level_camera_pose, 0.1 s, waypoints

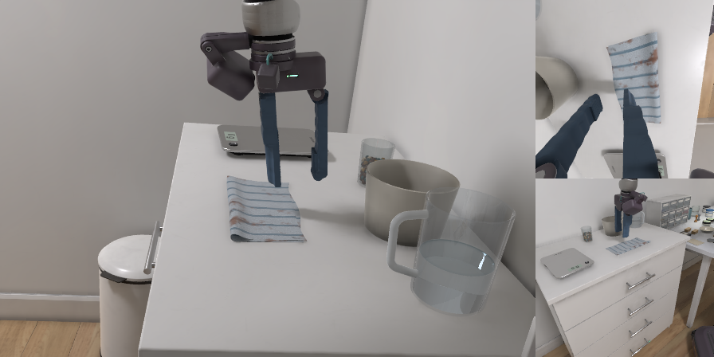R 48 304 793, 15 99 2, -98 15 -8, 49. Camera 1201, 3 36 93, 100 -9 0
R512576448515599502402515492049

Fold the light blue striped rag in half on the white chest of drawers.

R507566448514599502401514492060
